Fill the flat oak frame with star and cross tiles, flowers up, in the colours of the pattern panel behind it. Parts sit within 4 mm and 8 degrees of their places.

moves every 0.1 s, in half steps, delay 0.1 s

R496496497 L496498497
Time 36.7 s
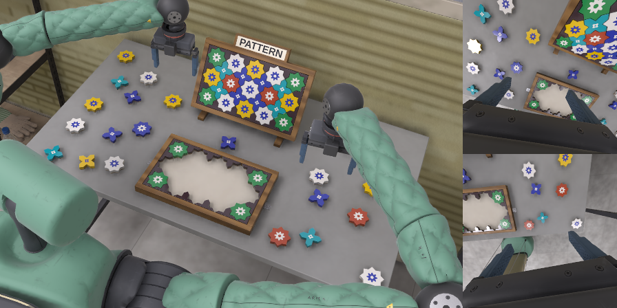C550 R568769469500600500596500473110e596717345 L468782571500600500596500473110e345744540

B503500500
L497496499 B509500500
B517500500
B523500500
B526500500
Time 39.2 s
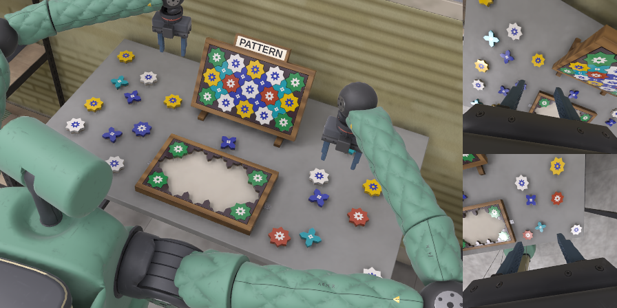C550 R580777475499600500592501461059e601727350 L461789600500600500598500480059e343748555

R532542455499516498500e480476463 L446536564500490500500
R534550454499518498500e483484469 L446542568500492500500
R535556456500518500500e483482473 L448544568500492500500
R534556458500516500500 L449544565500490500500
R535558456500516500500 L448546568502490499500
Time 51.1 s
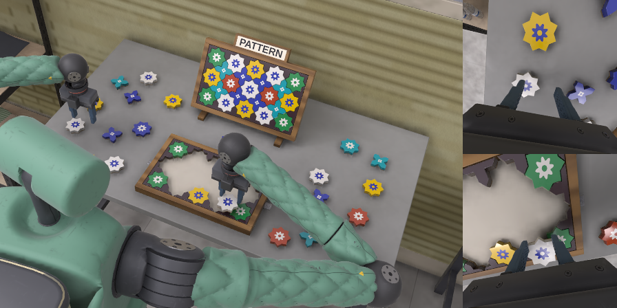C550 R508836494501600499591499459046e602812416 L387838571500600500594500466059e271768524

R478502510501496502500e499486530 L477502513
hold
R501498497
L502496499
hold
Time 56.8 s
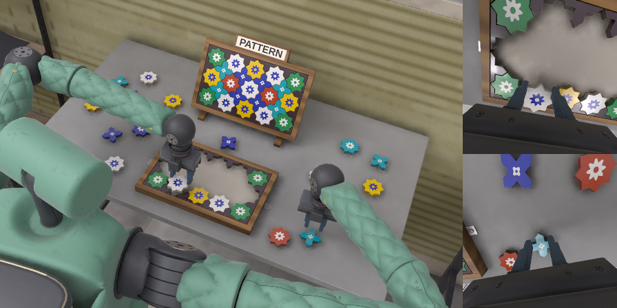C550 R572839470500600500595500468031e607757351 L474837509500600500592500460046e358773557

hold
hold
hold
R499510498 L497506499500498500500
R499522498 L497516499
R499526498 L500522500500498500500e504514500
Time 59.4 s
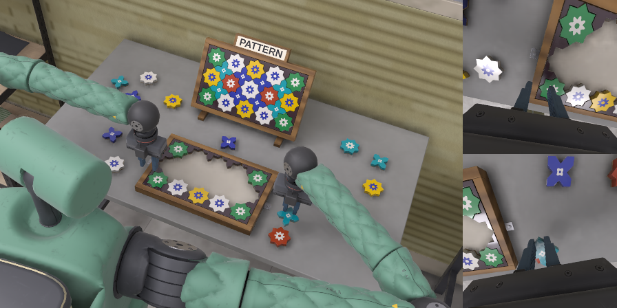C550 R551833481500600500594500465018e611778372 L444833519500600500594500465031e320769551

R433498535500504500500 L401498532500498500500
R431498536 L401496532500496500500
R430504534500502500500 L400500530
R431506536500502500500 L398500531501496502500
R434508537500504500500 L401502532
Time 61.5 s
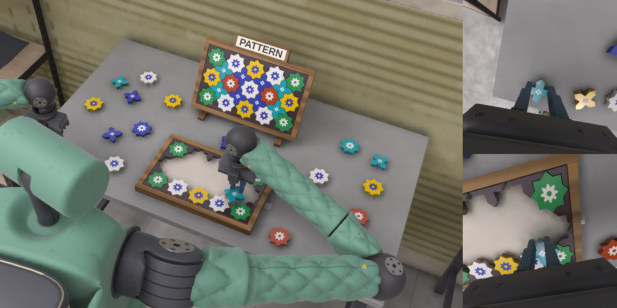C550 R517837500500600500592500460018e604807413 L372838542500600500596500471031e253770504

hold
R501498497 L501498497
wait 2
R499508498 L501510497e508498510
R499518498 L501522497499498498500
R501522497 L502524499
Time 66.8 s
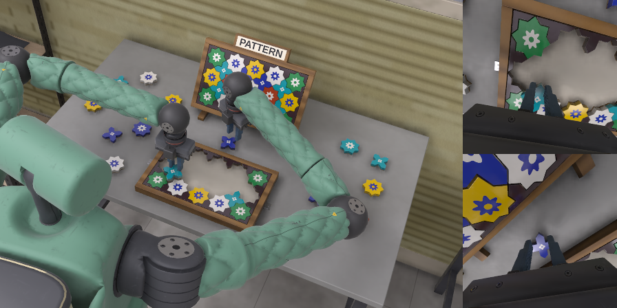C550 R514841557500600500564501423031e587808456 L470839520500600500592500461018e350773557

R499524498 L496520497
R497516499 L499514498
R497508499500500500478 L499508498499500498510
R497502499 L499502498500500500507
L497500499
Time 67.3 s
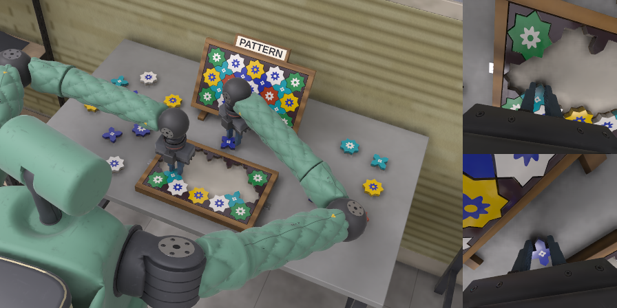C550 R514846557500600500564500423019e587810456 L470843520500600500592500461018e350776557

R498496501
hold
hold
R497494499 L497498499
R496484497 L497488499
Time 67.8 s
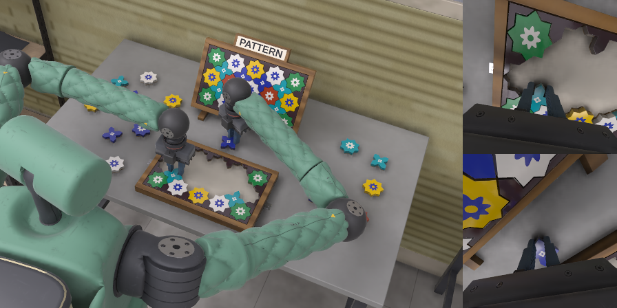C550 R514846558500600500564500423018e586810456 L470843520500600500592500461025e350776557

R496470497 L497476499500498500500e497486502
R496458489500498500500 L487470505500496500500
R492454477500496500500e508476502 L475468516500492500506
R487460459500490500500e514474492 L454470532500486500500
R484466442500486500500 L437474547500480500500
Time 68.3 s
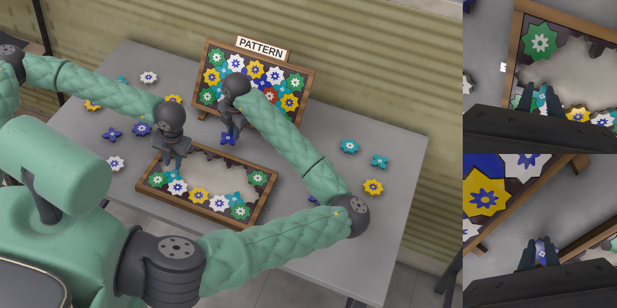C550 R513836553500600500567500426018e589804455 L464836524500600500595500467031e343771556

R480476431498482501500 L424482556500476500500
R479486429498482501500 L421490560500474500500
R479494429500482500500 L420496562500474500500
R481498424500480500500 L417498564500474500500
R479498425498480501500 L418500562500474500500e414500472
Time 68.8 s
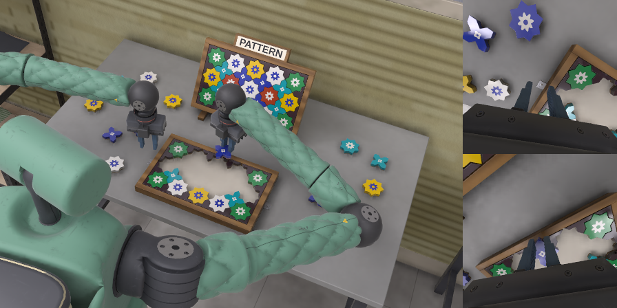C550 R508833533500600501579500439018e595803445 L443834541500600500600500491031e317770550

R479500425498480501500 L418502562500472500500e424498471
R479504425499480498500 L419506563501472502500
R480510427499482498500 L418512562501474502500
R481510433498482501500 L423512559502476499500
R482508439498484501500 L433512553502478499500
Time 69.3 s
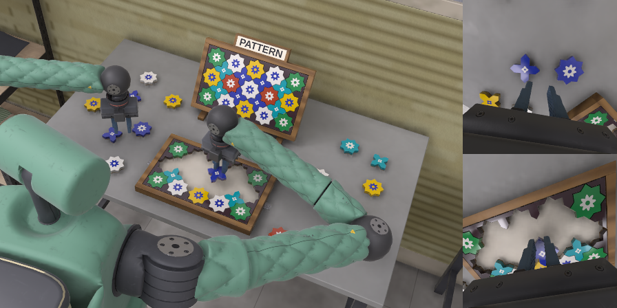C550 R503835513500600500589500455018e599802435 L421837558500600500599500516031e296770541

R486506453500488500500 L450510537500484500500
R492504470500494500500 L467506523500490500500
R497502486 L485500510
R500500496500498500500
hold
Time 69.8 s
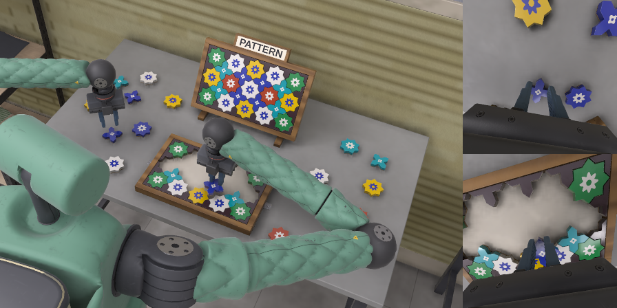C550 R501837506500600500592500460018e600803432 L413838564500600500597500525031e290771537

R499496498500500500500
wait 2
L501498497
hold
L501498497
hold
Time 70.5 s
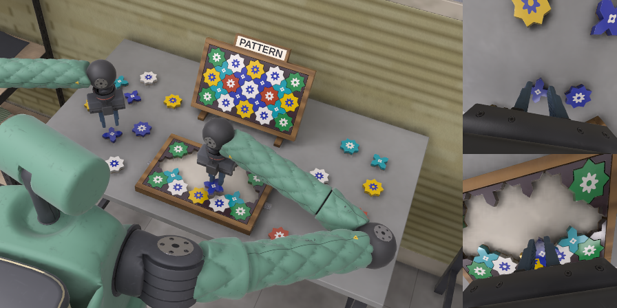C550 R501837506500600500592500460018e600803432 L413838564500600500597500525031e290771537

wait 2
R499508498500498500500 L499510498
R499518498 L500522500500498500500
R499522498500498500500 L500526500e513512507
R499520498 L499524498e510506506
R499514498 L499516498e509510504
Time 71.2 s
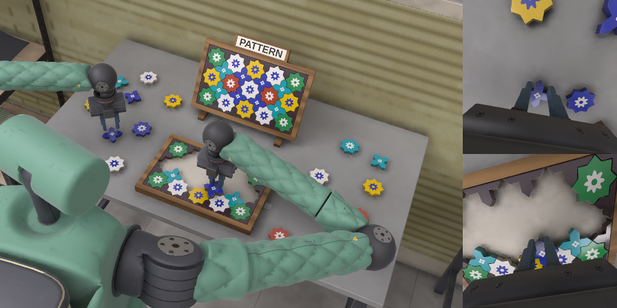C550 R501841506500600500592500462018e600805431 L413844564500600500597500526031e291773538

R499506498500500500510 L499506498500500500478
R499502498500500500507 L498502497
hold
R499498498
hold
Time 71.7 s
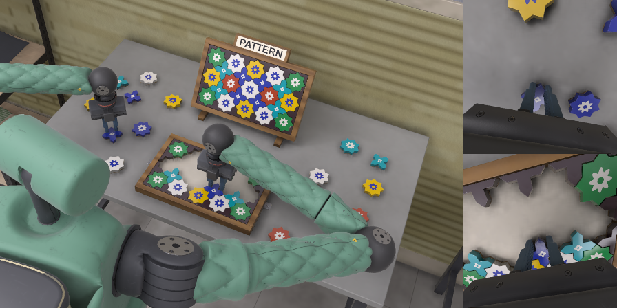C550 R501843506500600500592500462025e600805431 L413846564500600500597500526018e291774538

hold
R499496498 L497496499
R499488498 L497484499
R499478498 L501468497
R505470493 L510458490500504500500
R515468485500498500535 L525454479500508500500
R531470474500496500500 L549458464500512500500
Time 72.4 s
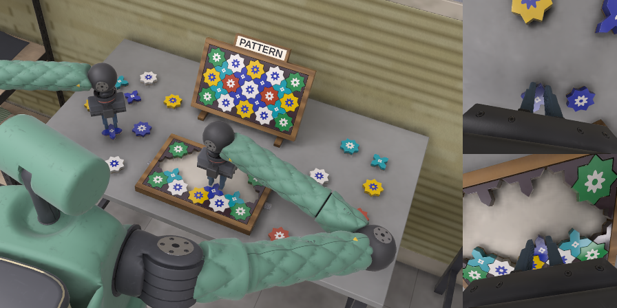C550 R502838505500600500592500462025e601802429 L415839563500600500597500524018e292771539

R546476463500494500500 L569466451500516500500e562490534
R555482456500494500500 L583476440501522502500e582492541
R557490455500494500500 L588486435500524500500e589496540
R557494455500494500500 L586494436499522498500
R556496453500494500500 L588496435499524498500
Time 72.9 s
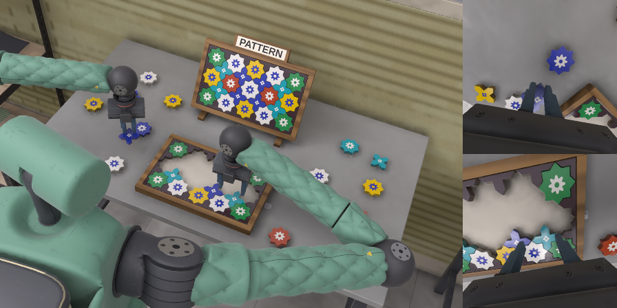C550 R516834495500600500594500467060e609793408 L435833548500600500600500505018e312768549

R554496454500494500500 L584496437500524500500
R554498454500492500500 L585500435500524500500
R554502454500492500500 L587502434500524500500
R555504456500494500500 L586504436499522498500e606508519
R557506455499494498500 L586506436499522498500
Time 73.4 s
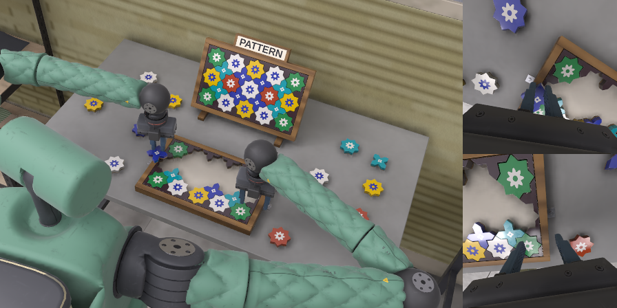C550 R532835483499600500596500474060e612781382 L460833531499600500598501482018e340770556

R554508454499494498500 L584508437501524497500
R551510456500494500500 L582512438502522499500
R547508460500494500500 L573510446500520500500
R535506472 L551506460499514498500
R518502483502498499500 L530502476499508498500
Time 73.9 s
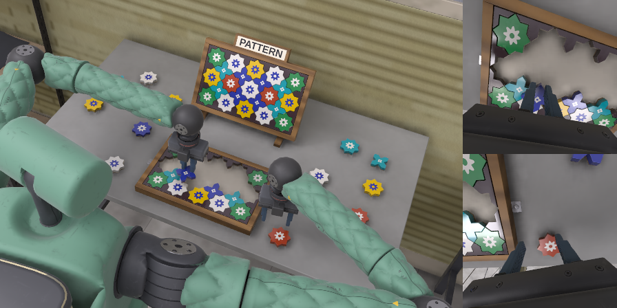C550 R547838471500600500598500479060e610769363 L483836515499600500593501463018e365772557

R507500492 L513500491
L501498497
hold
hold
hold
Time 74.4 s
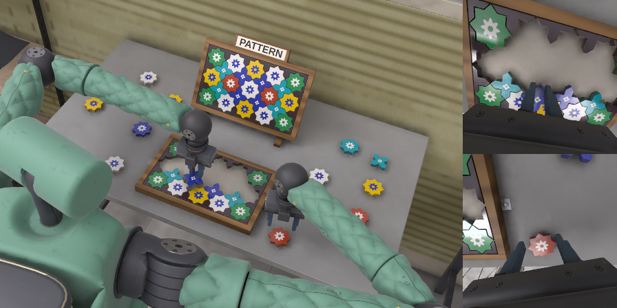C550 R549839470500600500598500480060e610767361 L486837513500600500592500461018e368773557

hold
hold
L496496500
R497496499
hold
hold
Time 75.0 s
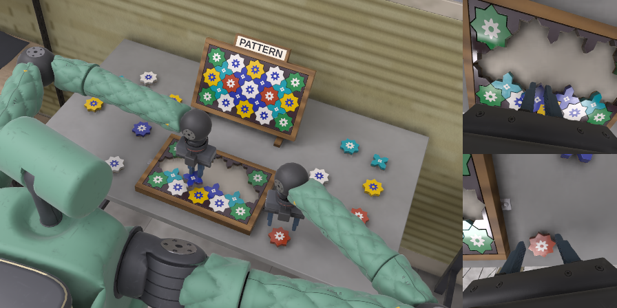C550 R549838470500600500598500480060e610767361 L485837513500600500592500461018e367773557

R497510499 L498508497
R499522498 L498518497
R499526498 L497524499
R497522499 L497520499502502499500
R497516499 L497514499
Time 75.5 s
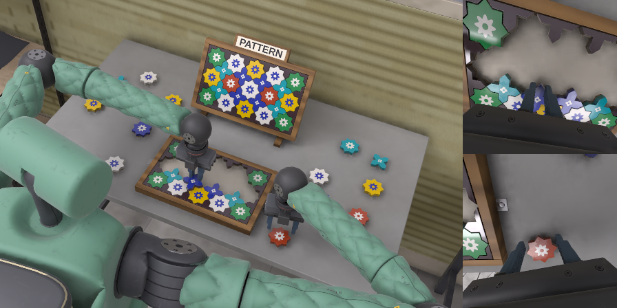C550 R549844470500600500598500480060e610768362 L485842513500600500592500460018e368776557

R497508499500500500477 L499506498500500500510
R496502497 L499502498500500500507
R495498498
hold
hold
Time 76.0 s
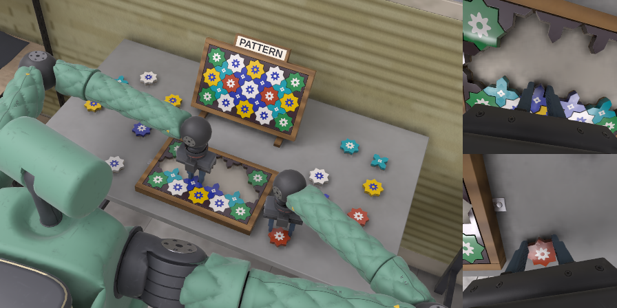C550 R548846470500600500598500480046e610769362 L486843513500600500592500460025e368776557

hold
R499494498 L496494497
R499482498 L496486497
R496468500 L496476500500498500500
R490458506 L490468510500496500500
R482454512499502498500 L481464524500494500534
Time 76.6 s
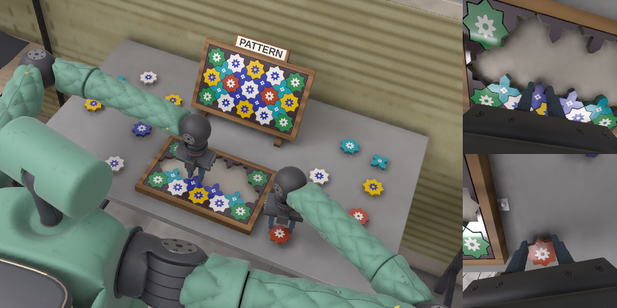C550 R548840471500600500598500480046e610769362 L485839514500600500592500461025e366774557

R466458526 L467468548500488500500
R454466537500504500500 L454474566500482500500
R444476543500506500500 L446482580500478500500e429484500
R440486545500506500500e506550593 L441488583500478500500
R439492547500504500500 L438494587500476500500
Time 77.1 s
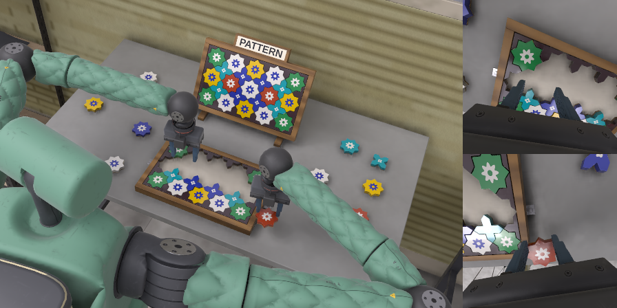C550 R535833481500600500597500475046e612780381 L472833533500600500597500477059e349769557

R441496546500504500500 L442496585500476500500
R438500546500506500500 L440498586500476500500
R438498548500506500500 L440498586502476499500
R438496548500504500500 L439498588502476499500
R438496546500504500500 L440496586500478500500
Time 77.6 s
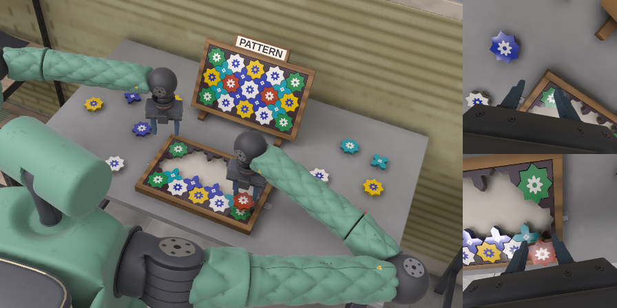C550 R519833494500600499596500471046e609793408 L456833557500600500600500500059e330769554

R442498544501506502500 L441496583501478502500
R441498546 L440496586501476502500
R439500547502504499500 L440498586502476499500
R438502548502506499500e463528594 L439500588502476499500e469502490
R437504547500506500500 L439504588500476500500e475502491
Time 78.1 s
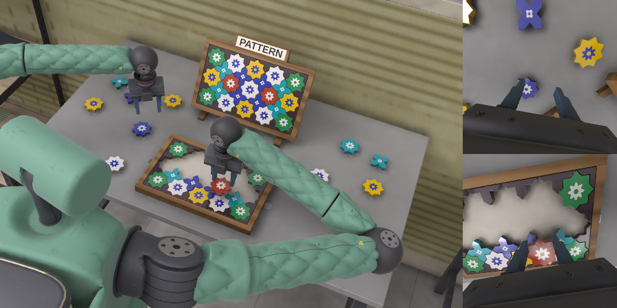C550 R502833507500600500594500466046e600802433 L440834581500600500597500523059e317769550

R440504545500504500500 L442504585500478500500e481506495
R438506546500504500500e464506584 L440506586503478501500e484508495
R441508546500506500500e465492581 L440506586503476501500e489512497
R445502544503506501500e462494571 L441502588500476500500e496506497
R449508535e461518558 L441510583500478500500
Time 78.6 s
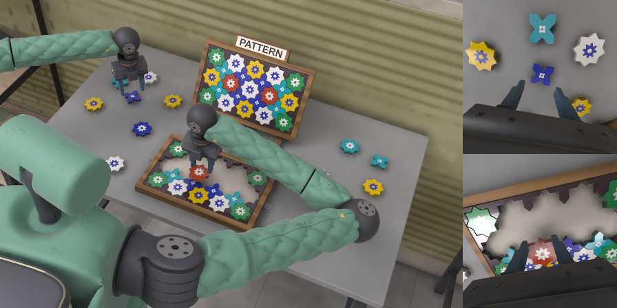C550 R486836520500600500592500462046e591803453 L423836606500600500590500544059e311770548

R463504528500502500500 L445508578502478499500
R477502517500502500500 L452506570502480499500
L465504549501486502500
R499496498 L480500529501492502500
L493498513
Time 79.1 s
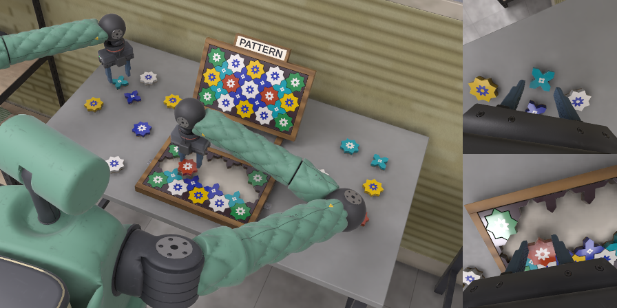C550 R481837525500600500592500461046e586805460 L412839622500600499582501557059e310771548

hold
hold
R499498498
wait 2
R503498496 L503496496
hold
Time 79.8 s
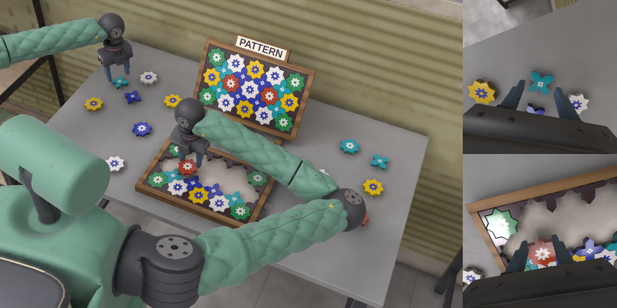C550 R481837525500600500592500461046e586805460 L412839623500600500582500557059e310771548

hold
L501496497
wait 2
R499508498 L502508499502498499500
R499518498 L502520499
R499522498 L500526500
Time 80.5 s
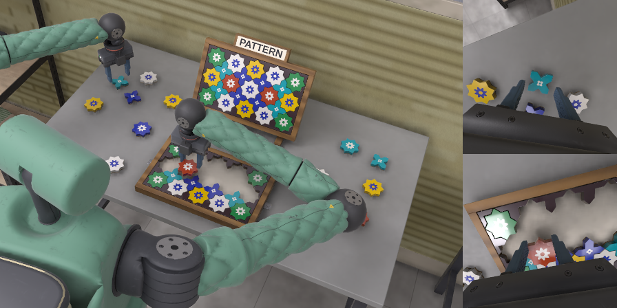C550 R481839524500600500592500461046e586806459 L412840623500600500582500558059e310772548

R502520499 L499524498
R501514497 L501518497
R499506498500500500510 L501508497500500500477
R499500498500500500507 L498500497
hold
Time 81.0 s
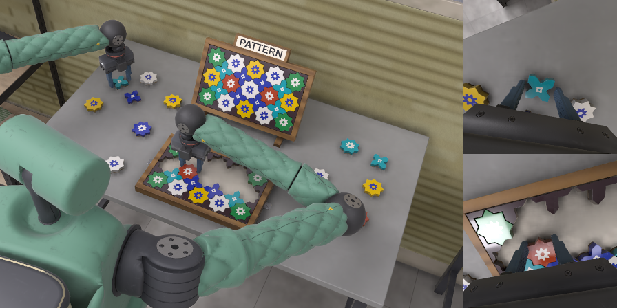C550 R481843525500600500592500461046e586807458 L412846623500600500582500558059e311774548

hold
hold
hold
L501494497
R501488497 L501482497
R503476496 L501468497
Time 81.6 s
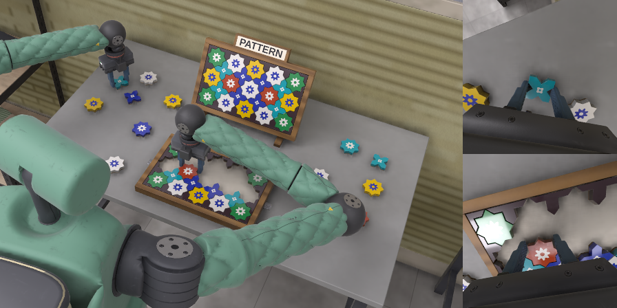C550 R481843525500600500592500461053e586807458 L412845623500600500582500558045e310774548

R512466493 L505456488
R529462491500500500506 L514452476500502500500
R555466483 L527456458500504500500
R578474475500498500500 L539464442500504500500
R594484471 L546474431500504500500e521490509
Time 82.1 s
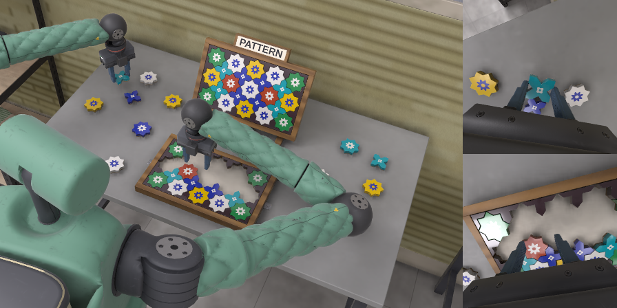C550 R490835522500600500592500461059e593801449 L416835616500600501583499556045e310770547

R602490469500498500500 L550484425498506501500
R604494470500498500500 L551492424498506501500
R601496472500498500500 L549496427500506500500
R600498470500498500500e533468406 L546500426500506500500
R600496470499498498500 L545498425499504498500
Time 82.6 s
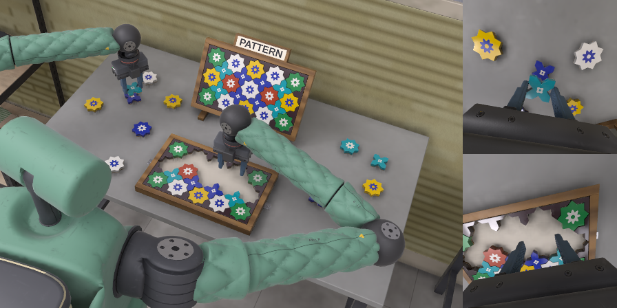C550 R518833514499600500593501463059e606793421 L430832596500600501586500552045e313768549

R598496471499498498500 L546496426499504498500
R597498469500498500500 L546498426500506500500
R598496471502498499500 L546498426498506501500
R600496470 L546498426498506501500
R600500470499498498500 L548500425499506498500
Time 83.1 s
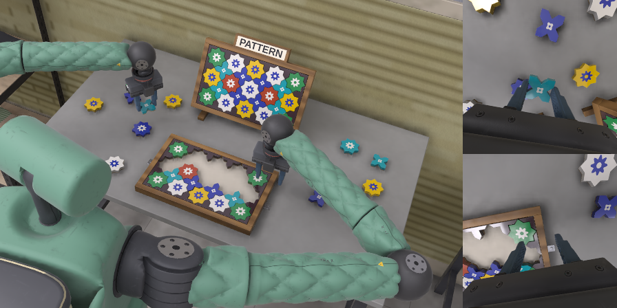C550 R546833506500600500594500465059e611783395 L444832576499600500588500548045e321769552

R600500470 L548500425499506498500
R598500471500498500500 L546502426500506500500
R602502469500498500500 L546504426500504500500
R598506471500498500500 L546504426500504500500e557506512
R598506471e496476456 L547506424499506498500e560508513
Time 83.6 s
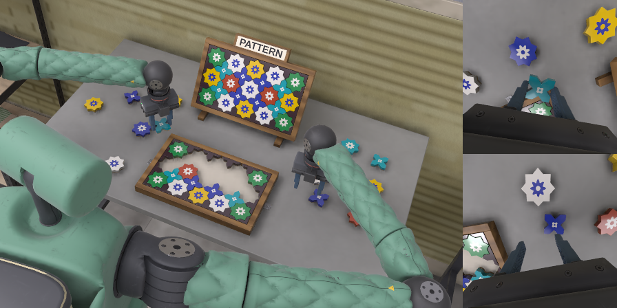C550 R575835498499600500594500467059e612775376 L458834556499600500590500543045e333770555

R600506470501498497500 L546506426499506498500e562512509
R600506470501496497500 L546506426500506500500e567512509
R589510471 L544508430500506500500e566514507
R580506476 L537506438e557514505
R561502482 L527504453499502498500e543506504
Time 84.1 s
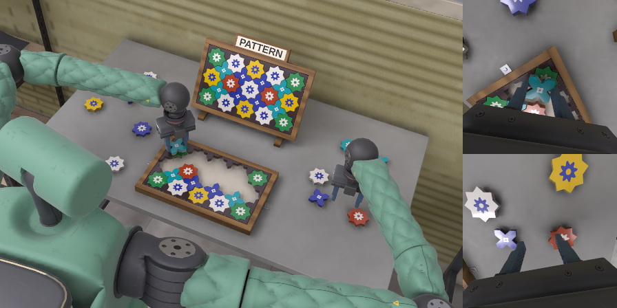C550 R602838491500600500595500469059e610768364 L471836536499600500592500538045e348772557

R536502487 L516502471499502498500e530510501
R517496493 L505498488
hold
R496498497500498500500
R497498499 L499496498
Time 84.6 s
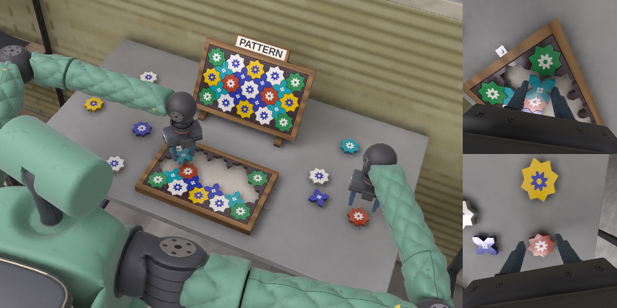C550 R610839489500600500595500469059e610767363 L475837531500600500593500537045e351772557

hold
R497496499
hold
R495494498 L496498500
R493494499 L494498501
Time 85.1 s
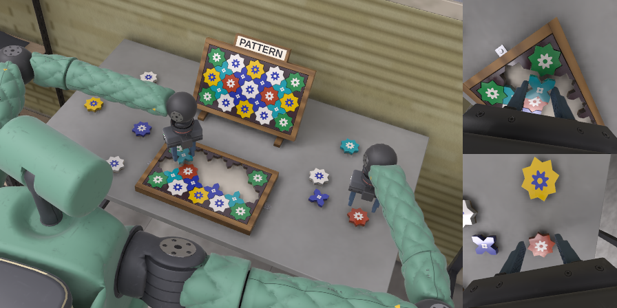C550 R610839489500600500595500470059e610768363 L475837531500600500593500537045e351772557

R496494500
hold
hold
R499508498 L499508498
R499522498 L498518497
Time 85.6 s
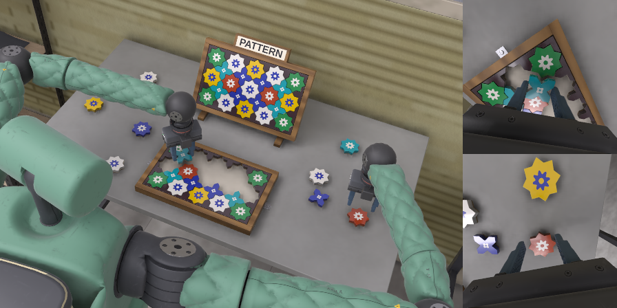C550 R609839489500600500595500470059e610768363 L474838531500600500593500537045e351773557

R497526499 L496522497
R497524499 L497520499
R499514498 L498512501
R499506498502502499478 L499506498500500500510
R497500499 L498500497500500500507
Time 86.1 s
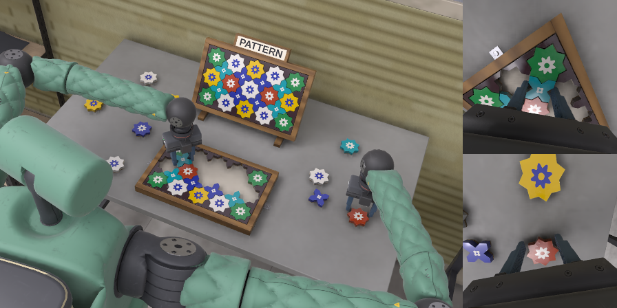C550 R609846489500600500595500469052e610769364 L474843531500600500593500537045e351776557

R496498500
hold
hold
hold
R497494499 L497496499
R497482499 L497486499
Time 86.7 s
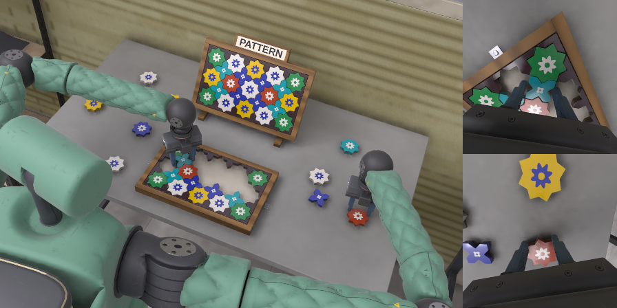C550 R609846489500600500595500469046e610769364 L474843531500600500593500537052e351776557

R495468498 L496476500500502500500
R484456500 L488468507502504499500
R468450504 L473466517502508499507
R442454511 L449470533500516500500
R417464519498502501500 L428476547498522501500
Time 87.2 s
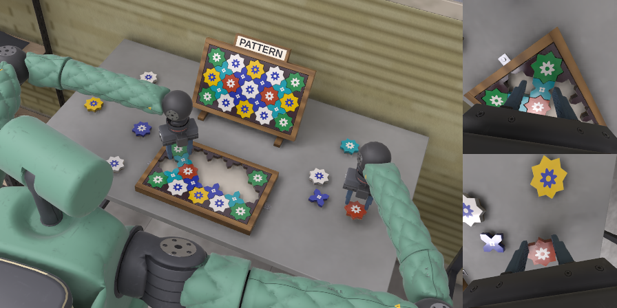C550 R602835491500600501595500469046e610768364 L468836535500600500595500531060e344772556

R401476523498504501500 L413482557500526500500
R394486524 L409488562500528500500
R396492523500502500500 L410494561500528500500e416490480
R395496521500504500500 L410496561501528502500
R396498523 L409496562501528502500
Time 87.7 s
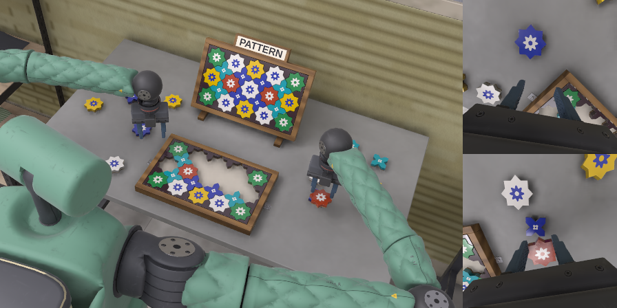C550 R574832497500600500594500466046e612775376 L444833552500600500600500504059e318768551

R396498523500502500500 L409498562500528500500
R394498522500504500500e501532580 L409500562500528500500
R394498522e498534583 L409502559500528500500
R393500525501502502500e493540591 L408502560500528500500
R394506524501502502500 L409504562500528500500e442496470
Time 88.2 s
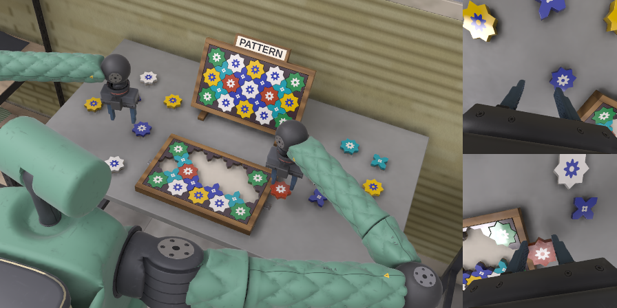C550 R545833504500600500593500463046e611783396 L419834569500600500597500478059e296769541

R394508522500504500500e483544601 L407508563501530502500
R394508522 L409510562503530501500
R400508521500502500500 L414510559502526499500
R408512519501502502500 L421514551500524500500
R434506513 L443506538500518500500
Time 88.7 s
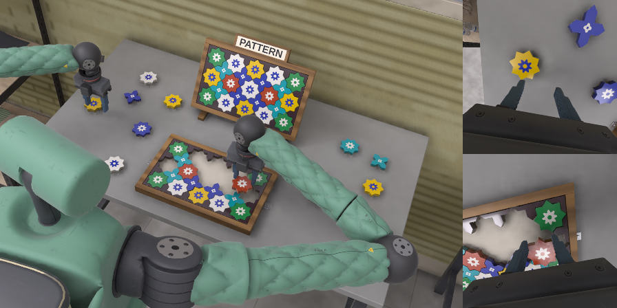C550 R518836510500600500592500461046e606794421 L395838586500600500588499453059e281768532

R460502506500502500500 L465504524500510500500
R482500501 L486500508
hold
L501496497
hold
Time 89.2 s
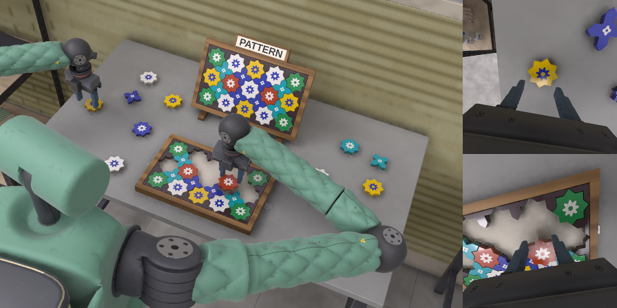C550 R512837511500600500592500460046e604797426 L390838589500600500586499449059e279769530

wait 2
R502498499 L501498497
R503498498 L503498496
hold
R501498497 L502496499
hold
